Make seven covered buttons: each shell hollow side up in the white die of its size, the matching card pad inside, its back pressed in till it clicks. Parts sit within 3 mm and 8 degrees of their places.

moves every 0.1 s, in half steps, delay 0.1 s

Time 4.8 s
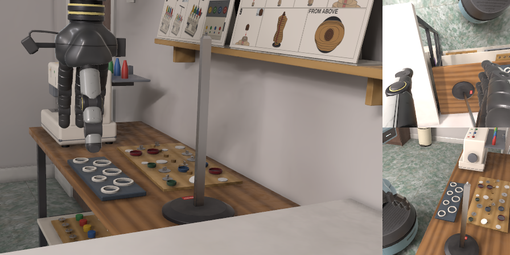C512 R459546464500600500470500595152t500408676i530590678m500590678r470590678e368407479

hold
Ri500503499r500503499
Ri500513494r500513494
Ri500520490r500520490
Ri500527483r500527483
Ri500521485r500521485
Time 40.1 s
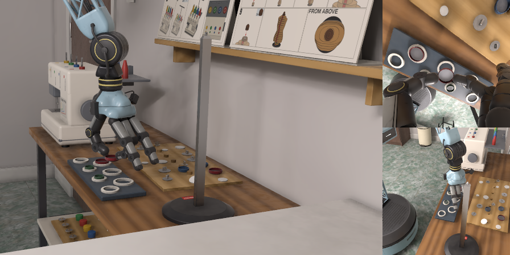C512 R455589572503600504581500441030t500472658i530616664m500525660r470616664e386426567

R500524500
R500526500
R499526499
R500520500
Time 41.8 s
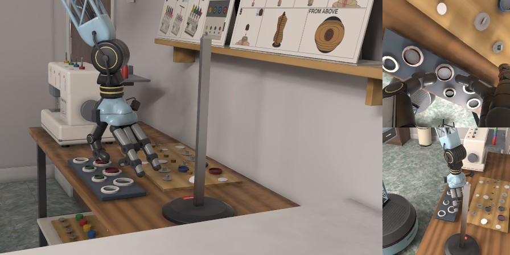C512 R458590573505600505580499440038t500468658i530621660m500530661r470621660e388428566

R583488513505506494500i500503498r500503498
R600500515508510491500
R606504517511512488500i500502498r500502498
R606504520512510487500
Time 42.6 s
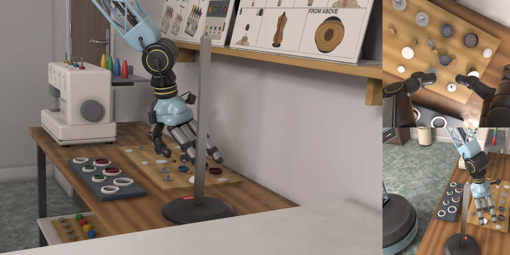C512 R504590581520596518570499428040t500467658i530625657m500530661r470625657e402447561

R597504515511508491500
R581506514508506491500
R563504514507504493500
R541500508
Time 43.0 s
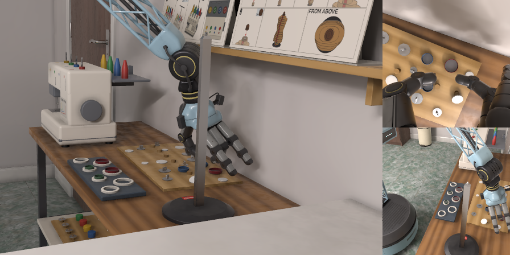C512 R519591584524595521567500426040t500467658i530625657m500530661r470625657e408460559

R527500503
hold
hold
hold
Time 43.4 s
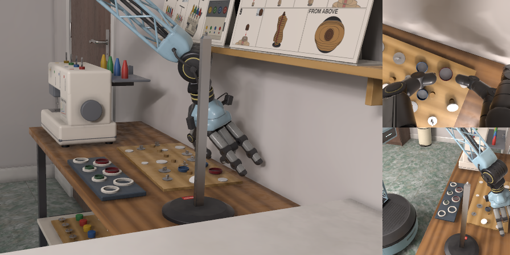C512 R523591585525594522567500426040t500467658i530625657m500530661r470625657e410463558

R500500500
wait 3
R500506500
R500514500499502501500
R500524500
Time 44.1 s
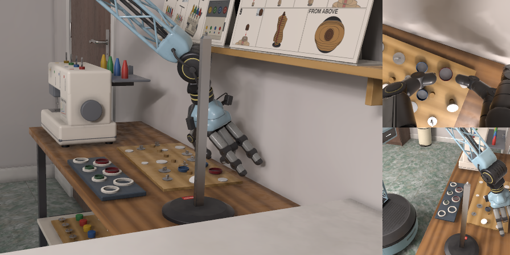C512 R523592585525594521566500425040t500467658i530625657m500530661r470625657e410464559

R500530500497500503500
R500526497
R500520497
hold
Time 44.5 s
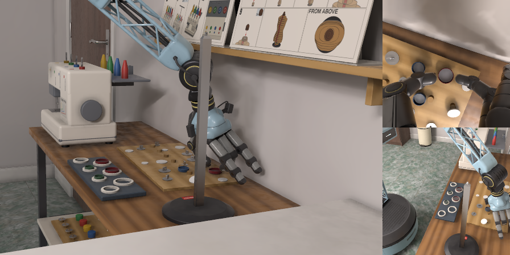C512 R523598585523595520566500425040t500467658i530625657m500530661r470625657e411469559

R500500500
hold
hold
Rt500503500m500498500
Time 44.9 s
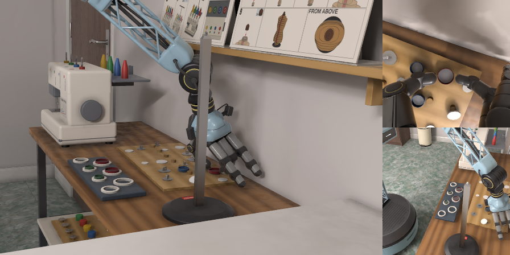C512 R523598585524595520566500425040t500467658i530625657m500530661r470625657e411469559

Rt500506500m500494500
R500500500
Rt500504500m500494500
Rt500498500m500499500
Rt500499499i500497502m500497498r500497502
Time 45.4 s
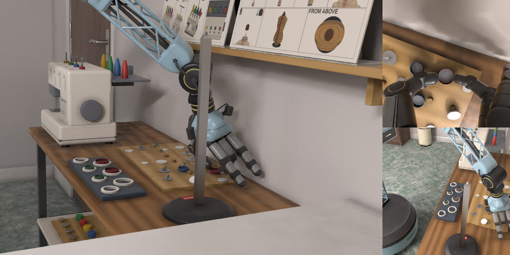C512 R523598585524595520566499425031t500471658i530624657m500525661r470624657e411469559

Ri500495504m500498498r500495504
Rt500501499i500494505m500497499r500494505
hold
Ri500496503r500496503
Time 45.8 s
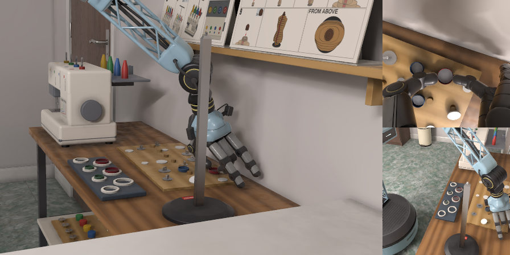C512 R523598585524595520566499425030t500470658i530618662m500524660r470618662e411469559

Ri500497502r500497502
R500498500
R500492500i500499501r500499501
R499482499t500502500
R496464496501496499500
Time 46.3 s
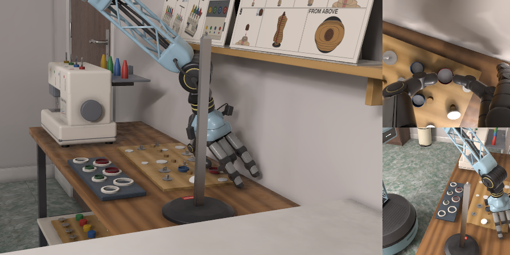C512 R523597585524595520566500425030t500470658i530616664m500524660r470616664e411467559

R485452492501490499500
R461454478499484501500e482436484
R433466464497478503500e480426477
R416482453497470503500
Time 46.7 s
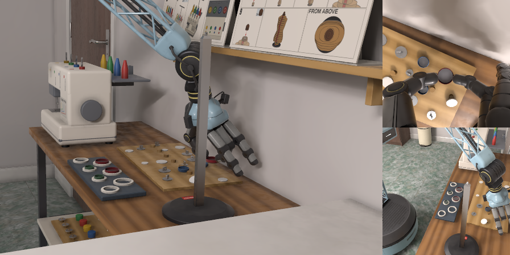C512 R515587580522595522574499433030t500471658i530615664m500524660r470615664e407453555

R408494446499466504500
R404502445499462504500
R404502445500462503500
R403502447500462503500
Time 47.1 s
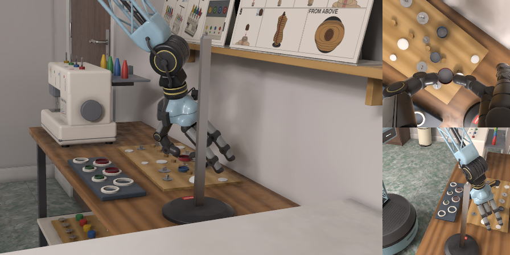C512 R495587568515595526590498455030t500471658i530615664m500524660r470615664e404439541

R404502445500462503500
R408502449503466503500
R414502452503472503500
R427502458503480503500
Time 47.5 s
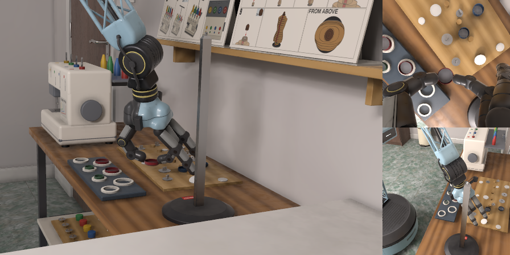C512 R477587559508595529597498477030t500471658i530615664m500524660r470615664e400430526

R442502469500486503500
R464500478500492503500
R478500488
R490502493
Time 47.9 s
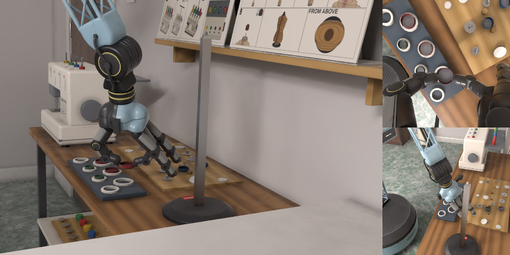C512 R466587553505595530599499486030t500471658i530615664m500524660r470615664e398427519

hold
hold
hold
hold
hold
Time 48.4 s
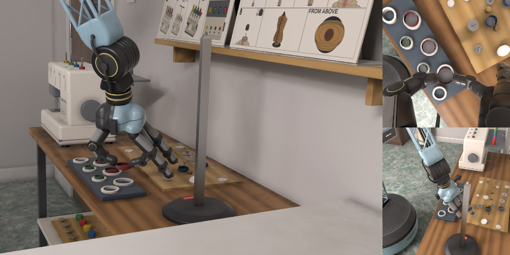C512 R465588552505595530599500486030t500471658i530615664m500524660r470615664e398427519

hold
R500502500
R500506500
R500512500
R500518500
R499524499
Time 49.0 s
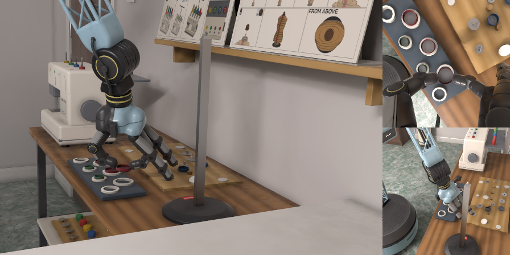C512 R465591552505595530599500486030t500471658i530615664m500524660r470615664e399429519

R499528499
R500524500
R500520500
R500514500
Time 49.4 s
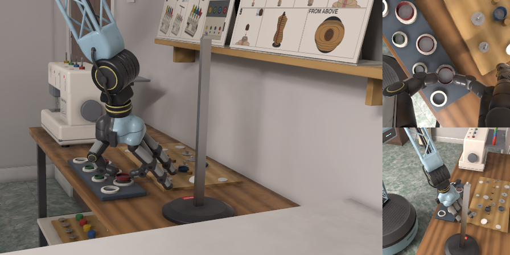C512 R465596552504595530599500486030t500471658i530615664m500524660r470615664e401432518

R500508500
hold
hold
hold
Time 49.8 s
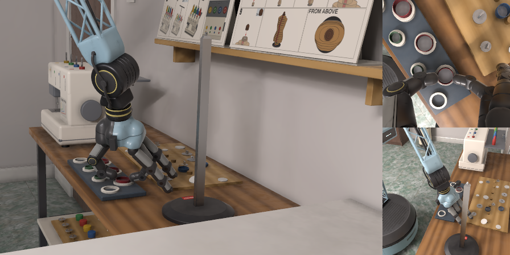C512 R465597552505595530599500486030t500471658i530615664m500524660r470615664e402433518

R500502500t500501500m500499500
Rt500499500m500499500
R500500500m500501500
R500496500
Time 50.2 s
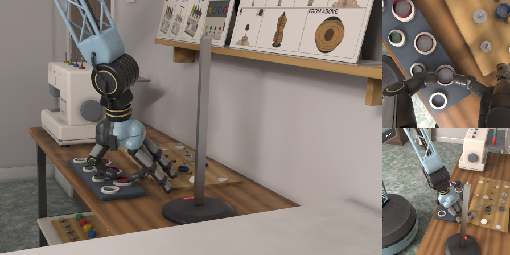C512 R465597552505595530599500486030t500470658i530615664m500524660r470615664e402433518

R499490501t500498500m500502500
R501484501i500504497m500504500r500504497
R507472507497502500500t500500499i500506495r500506495
R516464515t500501500i500507494m500502500r500507494
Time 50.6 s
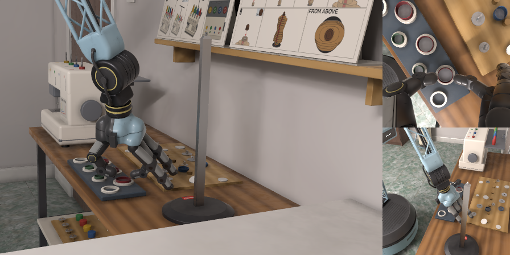C512 R466592553505595529599500485035t500469658i530620661m500528660r470620661e400431520

R534472534494504500500i500505496r500505496
R553486548489506501500i500504497r500504497
R567498563485508502500e511528599
R571502570482508502500e512542603
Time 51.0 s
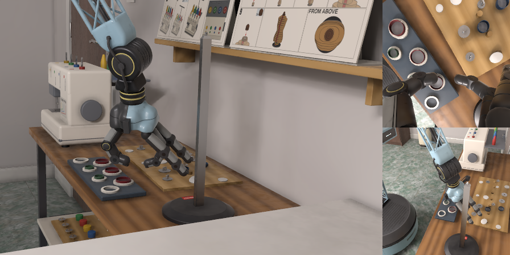C512 R478589564505598521598500480034t500470658i530625657m500528660r470625657e401433535

R574506570480510501500e510552611
R574506573482510499500e507558612
R570504569483508498500
R564504558486506498500
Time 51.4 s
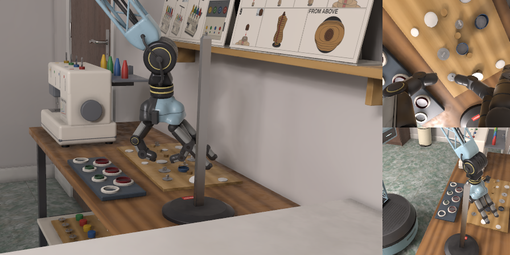C512 R493590578505600509596498474034t500470658i530625657m500528660r470625657e403445557

R552506547490506499500
R541504538494504497500
R527502524
R515500516499500499500
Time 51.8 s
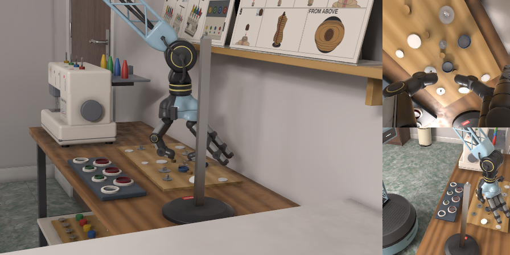C512 R501591585505600505596496472034t500470658i530625657m500528660r470625657e404455565

hold
R501502501
hold
hold
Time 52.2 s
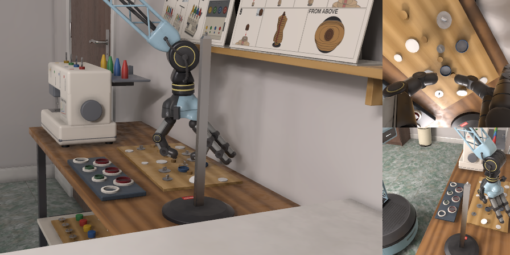C512 R501591586506600504596496472034t500470658i530625657m500528660r470625657e404456566

hold
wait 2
R501506499
R500514500
R500524500
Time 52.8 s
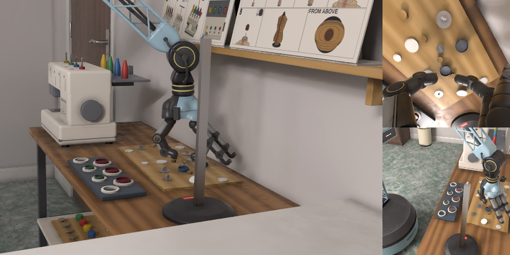C512 R501593586505600504596496472034t500470658i530625657m500528660r470625657e405457566

R501530501
R500526500
R500520500
R500508500500500500500
